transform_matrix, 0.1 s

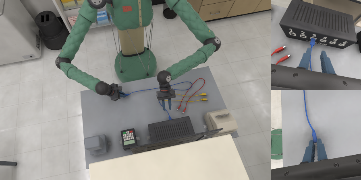R 725 -192 888, -1 58 -82, 100 2 0, 9. L 905 71 958, 70 -2 -71, -1 -100 2, 27. Base. Camera 1260 -152 2096, -42 4 -91, 19 98 -5
right matrix: -0.019 1.000 -0.008 0.725 0.818 0.020 0.575 -0.192 0.575 0.005 -0.818 0.888; gripper: 0.009
left matrix: 0.710 -0.014 0.704 0.905 0.003 -1.000 -0.022 0.071 0.705 0.018 -0.709 0.958; gripper: 0.027
base: 0.000 0.000 0.000

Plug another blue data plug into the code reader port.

right matrix: -0.091 0.996 0.007 0.734 0.796 0.068 0.601 -0.202 0.598 0.060 -0.799 0.911; gripper: 0.000
left matrix: 0.734 -0.092 0.673 0.896 -0.011 -0.992 -0.124 0.034 0.679 0.083 -0.729 0.973
